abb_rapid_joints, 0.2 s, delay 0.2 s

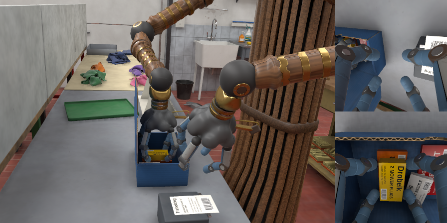R joints 17 59 -107 93 57 -77 56, 531 82 36, 0 0 -100, 88 48 0, 77, tips 0 -48 178, 49 0 179, 1 49 179, -48 0 179. L joints 83 75 -112 107 94 -62 -45, 543 378 167, 3 -45 -89, -43 80 -42, 64, tips 0 42 179, 42 0 179, 0 -42 178, -42 0 179. Torso joints 499. Base. Camera 951 1028 558, -41 -85 -33, -91 42 6
T_ROB_R: MoveAbsJ [16.7,58.9,-106.8,92.6,56.9,-77.0,56.1], vmax, fine, tool0;
T_ROB_R: g_MoveTo 77.4;
T_ROB_R: Set_thumb [0.0,-48.5,178.5];
T_ROB_R: Set_index [48.8,0.1,179.0];
T_ROB_R: Set_middle [0.5,48.6,179.2];
T_ROB_R: Set_ring [-48.2,0.1,179.1];
T_ROB_L: MoveAbsJ [83.3,74.9,-111.6,106.8,93.9,-61.6,-44.5], vmax, fine, tool0;
T_ROB_L: g_MoveTo 63.7;
T_ROB_L: Set_thumb [0.0,41.5,178.9];
T_ROB_L: Set_index [41.8,0.3,178.6];
T_ROB_L: Set_middle [0.1,-41.8,178.5];
T_ROB_L: Set_ring [-41.8,-0.4,178.6];
Set_torso [499.2];
Set_base [0.0,0.0,0.0];

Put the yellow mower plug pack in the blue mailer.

T_ROB_R: MoveAbsJ [17.0,59.3,-106.6,93.5,57.1,-77.7,56.3], vmax, fine, tool0;
T_ROB_R: g_MoveTo 78.0;
T_ROB_R: Set_thumb [0.0,-48.6,178.5];
T_ROB_R: Set_index [48.8,-0.2,179.0];
T_ROB_R: Set_middle [0.4,48.5,179.3];
T_ROB_R: Set_ring [-48.1,0.2,179.1];
T_ROB_L: MoveAbsJ [83.6,75.7,-111.4,108.8,92.8,-61.4,-44.0], vmax, fine, tool0;
T_ROB_L: g_MoveTo 63.9;
T_ROB_L: Set_thumb [0.0,42.2,178.9];
T_ROB_L: Set_index [42.2,0.3,178.7];
T_ROB_L: Set_middle [0.1,-42.2,178.6];
T_ROB_L: Set_ring [-42.2,-0.4,178.7];
Set_base [0.0,-0.1,0.0];
